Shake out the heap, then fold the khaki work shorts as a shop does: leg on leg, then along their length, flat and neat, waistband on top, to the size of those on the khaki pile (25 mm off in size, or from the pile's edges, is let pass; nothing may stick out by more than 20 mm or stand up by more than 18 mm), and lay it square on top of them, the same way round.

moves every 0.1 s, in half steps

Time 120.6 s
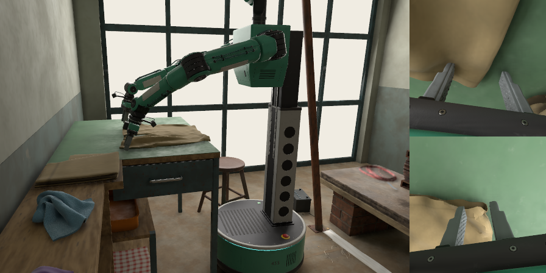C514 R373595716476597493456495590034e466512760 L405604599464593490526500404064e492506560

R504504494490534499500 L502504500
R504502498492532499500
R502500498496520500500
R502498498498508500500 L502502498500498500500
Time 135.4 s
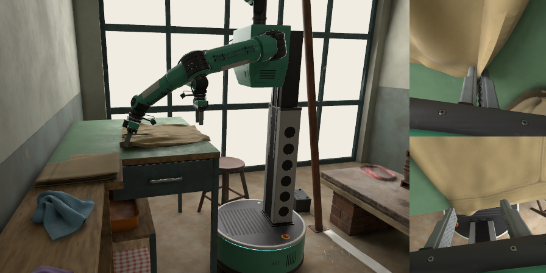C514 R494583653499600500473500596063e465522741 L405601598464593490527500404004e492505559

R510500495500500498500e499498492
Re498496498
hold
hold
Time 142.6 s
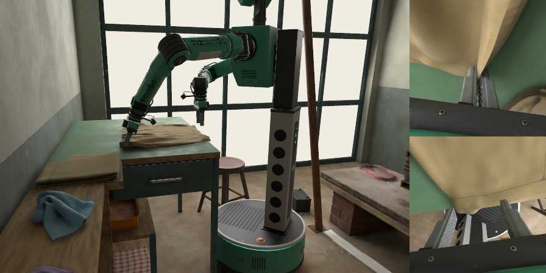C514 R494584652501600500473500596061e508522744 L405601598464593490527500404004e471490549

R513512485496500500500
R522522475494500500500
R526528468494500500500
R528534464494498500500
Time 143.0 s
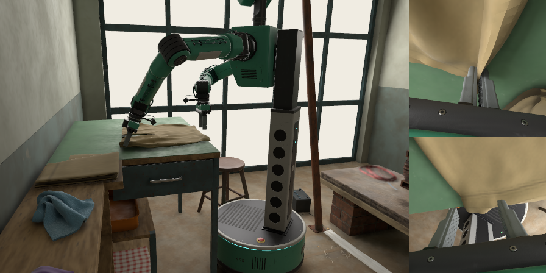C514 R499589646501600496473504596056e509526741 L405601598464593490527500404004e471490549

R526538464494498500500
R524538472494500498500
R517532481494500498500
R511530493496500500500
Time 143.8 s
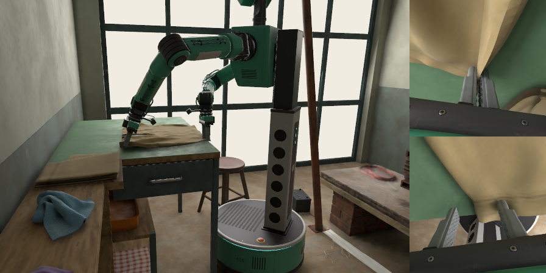C514 R503602640502600492473509596056e513535736 L405601598464593490527500404004e471490550

R502512502
hold
hold
hold
R502504506500500500491
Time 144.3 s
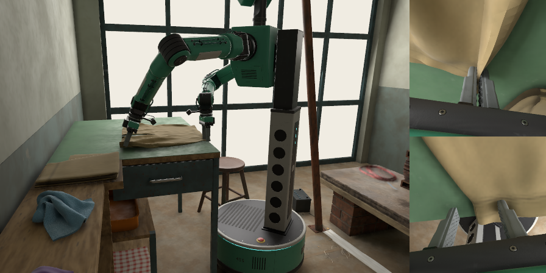C514 R503603640502600492473508596055e513534736 L405601598464593490527500404004e471490550

R499506510502500500482
R499506510504500502500
R499504510504500502491
R499506514506500502500
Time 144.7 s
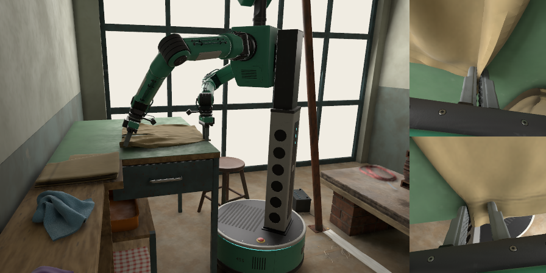C514 R502604642501600495473505596028e513533736 L405601598464593490527500404004e471490550

R499504514506500500490
R499504514504500500500
R499504512504500502491
R497504514504500502500
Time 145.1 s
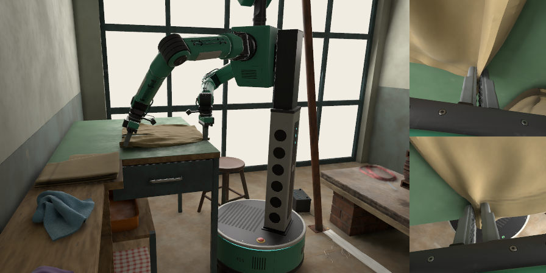C514 R501604644500600499473501596010e512533736 L405601598464593490527500404004e471490550

R499504514504500500495
R499504514502500500495
R499504514
hold
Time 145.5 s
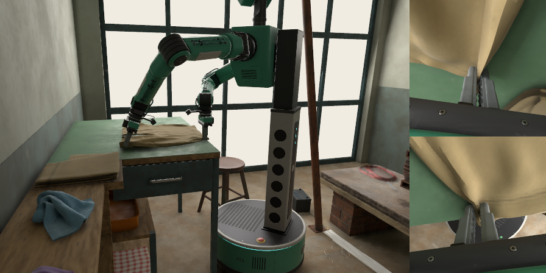C514 R501604646500600500473500596009e512532738 L405601598464593490527500404004e471490550

hold
hold
R499492508 L502486504
R499482512 L499474510
R499476514 L497462518
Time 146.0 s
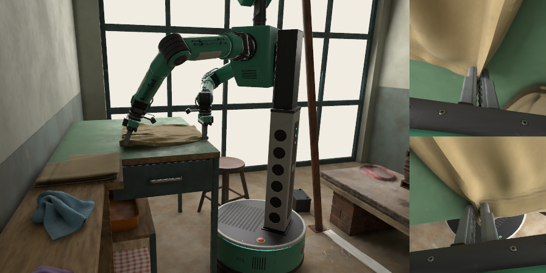C514 R500602647500600500473500596009e512532739 L404599598464593490527500404004e472490549

R499472514498500500500 L499458522
R499468514 L499454522
R497466516 L496450526
R497466520498500498500 L494446532
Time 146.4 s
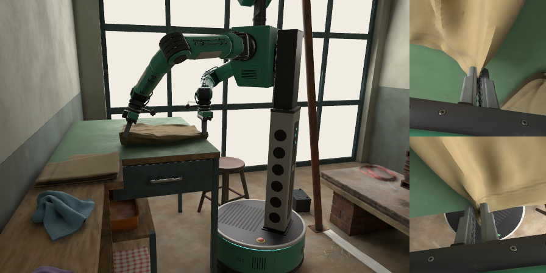C514 R500596650500600499473501596009e511529743 L403590603464593490527500404004e472488548

R496464524 L494444536
R496462526496500498500e494478530 L491440542
R494460528496500500500 L491440546
R494460532496500500500 L491440551
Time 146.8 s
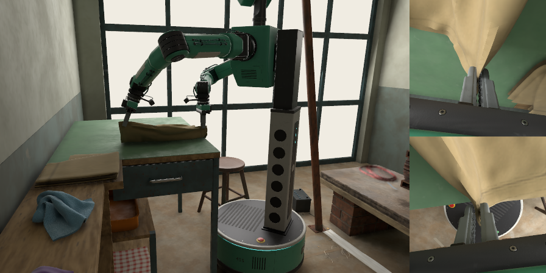C514 R498588656501600496473504596008e510525750 L401578612464593490527500404004e471486550

R494462534496500498500 L490440557
R492462538496500498500 L488442561e466482532
R491462540496500498500 L486444565
R489464543494500500500 L483448569
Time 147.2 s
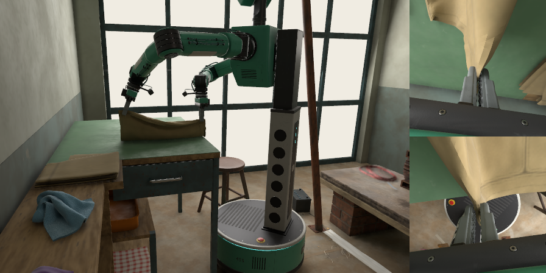C514 R496580663502600493473507596008e510521759 L398566625464593490527500404004e465483556

R489468547494500500500 L485452575
R489472549494500498500 L485458579
R489476549494500498500 L483462581
R489478551492500497500 L482470585
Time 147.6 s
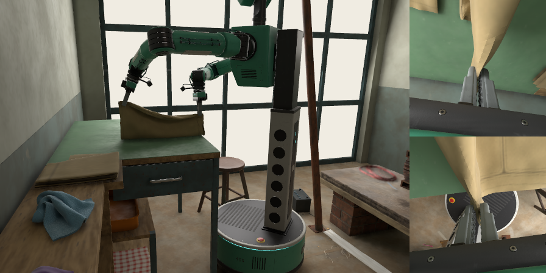C514 R493574674504599488473512595008e514518771 L394558641464593490527500404004e456481568

R488482553492500497500 L482476587
R488488553494500498500 L482486587
R488494553494500498500 L482494587e460494586
R486498553494500500500 L482502587
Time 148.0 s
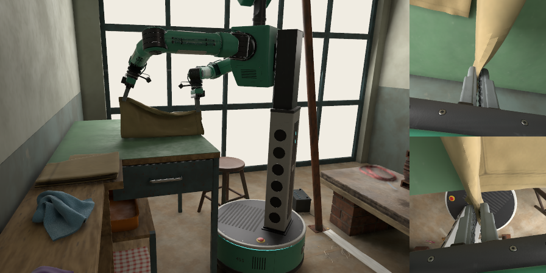C514 R490572685505598483473517595008e519517782 L389555659464593490527500404004e447480584

R488504553492500499500 L482506587
R489508551492500497500 L482516585
R489512549494500498500 L483522581
R489516547494500500500 L485528577
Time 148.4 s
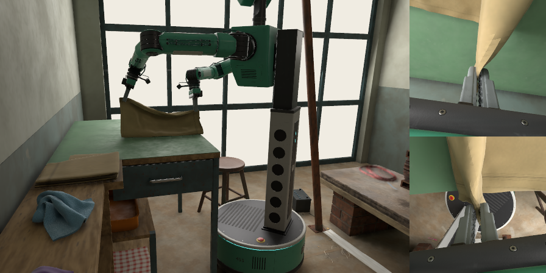C514 R487574696507597478473523594008e526518791 L385558677464593490527500404004e442482601

R491520546494500500500 L485534573
R491522544496500498500 L487538571
R491524542496500498500 L488540567
R491526540496500500500 L488544561
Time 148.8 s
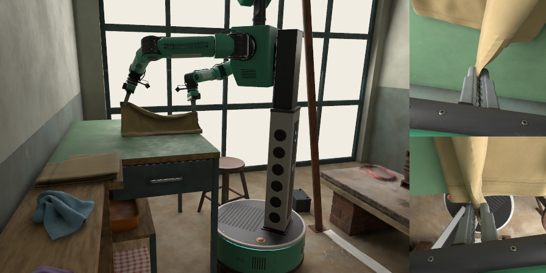C514 R484579705508596474474527593008e532520797 L381567693464593490527500404004e440487618

R494528536496500500500e523506520 L488548555
R494530532496500500500e519508515 L491548551
R496530528496500500500e517510511 L493546546
R496528526496502500500 L493546542
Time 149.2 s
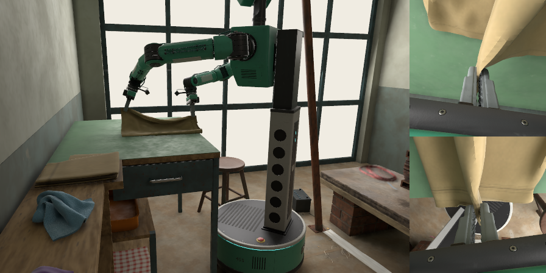C514 R482585712508595471474530592008e536522800 L379578704464593490527500404004e441495632

R497526522 L494544538
R497524520498500500500 L496542532
R497524518 L494538526
R497522514498500500500 L497536522
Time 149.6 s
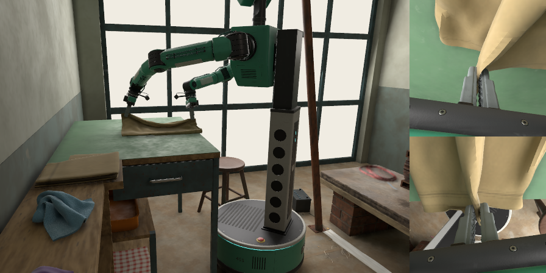C514 R481591717509595469474532591008e539524801 L377587711464593490527500404004e443502643

R499518512 L499530518
R500510506 L501516510
hold
L502498500
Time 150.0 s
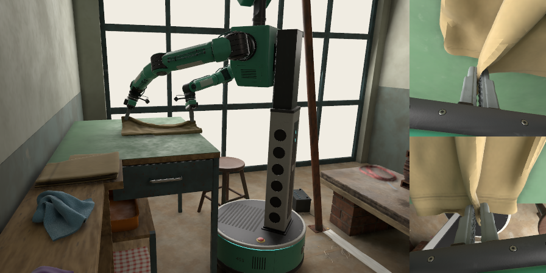C514 R481594718509595469475532591008e540525801 L376591713464593490527500404004e445505647

hold
hold
hold
hold
hold
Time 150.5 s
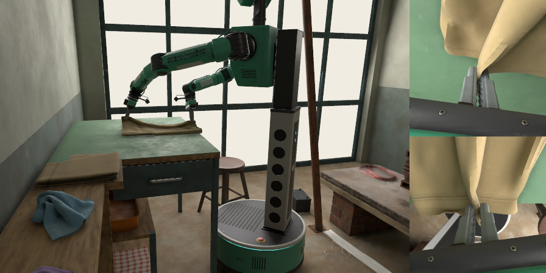C514 R481594718509595469474532591008e540525801 L376592714464593490527500404004e445505648

R502498498488500497500 L502498498498498500500
R502498498474500492500 L504500500494496498500
R502500504468500492500 L504502504492496497500
R499500508470500492500 L504504506492498497500
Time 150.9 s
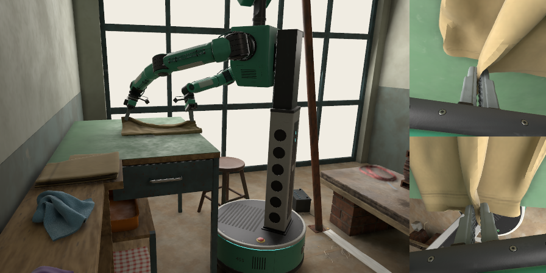C514 R480594719513587453476549584008e544529802 L376592714465593485529496404004e447506651

R499502508470500492500 L503508508494498500500
R497502508470500492500 L503508508494496500500
R499502510470500492500 L504508506494496498500
R499502512472500492500 L505508508492498497500
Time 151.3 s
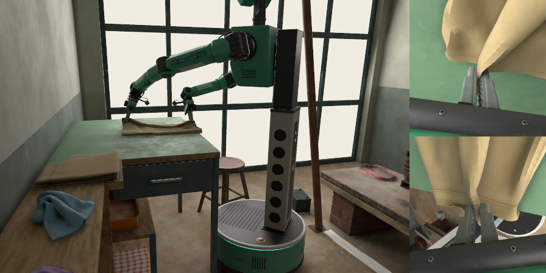C514 R480594721518574435480567571008e549534802 L376595716467592480531491405004e450509659

R499502510472500492500 L505508508492498499500
R498500506470500492500 L506506506494496500500
R500498504470500492500 L504504502494496498500
R500496500472500492500 L506502498494498498500
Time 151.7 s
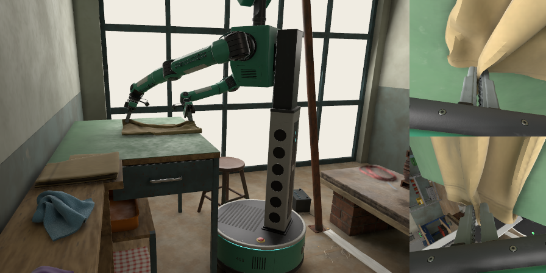C514 R479595722522557421484582555008e552540800 L376597718469592475533485407004e457513671

R502496500484500495500 L508498497
R502496498494500498500
hold
hold
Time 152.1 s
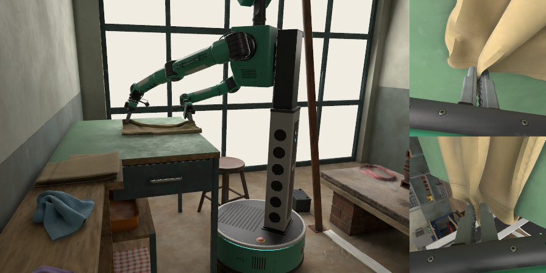C514 R479594722523552418485585550008e552542798 L376597718469591474533484407004e460514674

hold
hold
R502500500 L508498497
R500502500502500500500 L510500497
R500504500 L512504497502500502500
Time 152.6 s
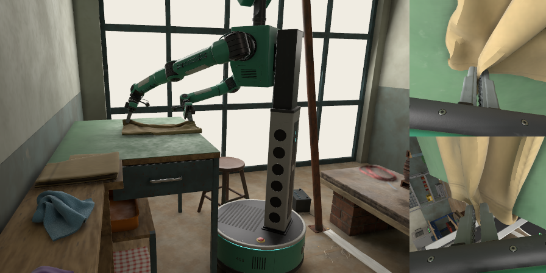C514 R479595723523553418485585551008e552542798 L377597718469591474533485407004e460514674

R502506500 L514506495
R502506498 L512506495504502500500
R502504498500500500522 L512504497504502500536
R502500500
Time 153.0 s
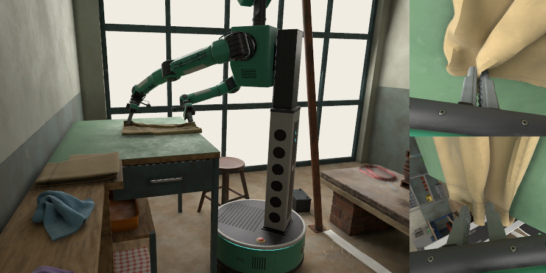C514 R479596723523553418486585551030e552543798 L378599718468592476532487406014e456514668

hold
hold
hold
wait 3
R500498500502500500510
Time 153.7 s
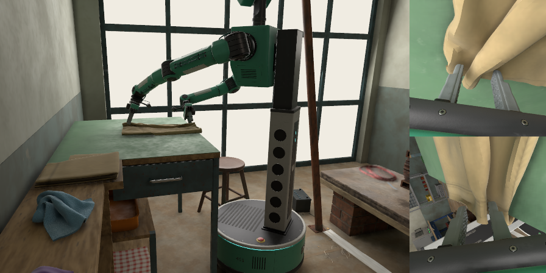C514 R479596723523553418486585551030e552543798 L378599718468592476532487406040e456513668

R500492506 L504488498504502500500
R497486514502500500500 L504476498508502503500
R494478524504500500500e493480514 L504460498508502503500
R492472530504500502500e491476515 L506454500508504503500
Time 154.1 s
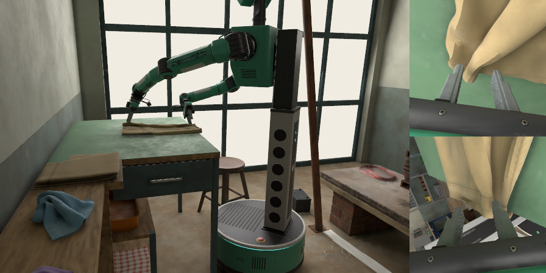C514 R478594726523554419485584552040e552540799 L379595718467592480531491405040e451509661

R490468537504500502500 L506448500508504503500
R492468538 L506448500510504503500
R492474528504500500500 L504458500510504503500
R495482518 L502470500508504503500
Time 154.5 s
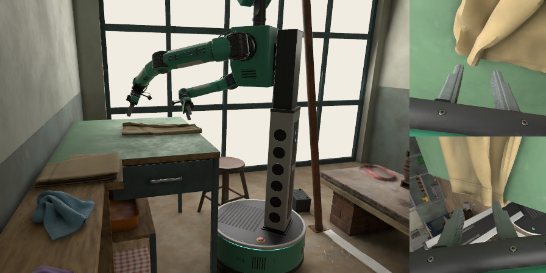C514 R476588733523557421485582554040e551536803 L379585719464593487528498404040e446502651

R499490510502500500500 L504486500504502500500
hold
hold
hold
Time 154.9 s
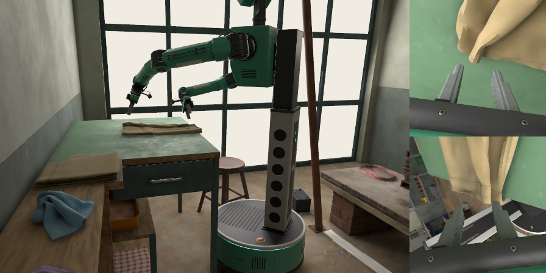C514 R476587735523557421485582555040e551535804 L379584719464593489528499404040e445501650

R497492508510500503510 L515490491504500496480
R495484522520500507500 L531482480509502491500
R492470538524500508500 L550472465511502489500
R489462547524500508500 L567466456511502487500
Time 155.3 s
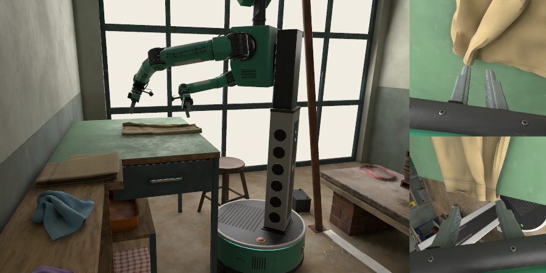C514 R475584739521566428482575564050e551530807 L385581716469595494527503404020e442498640

R486454555522500507500 L579464451509502487500
R486452557522500507500 L588464450509502487500e492474409
R486456553524500506500 L587472454509502487500e498476416
R489464545522500505510 L583478459511500489480
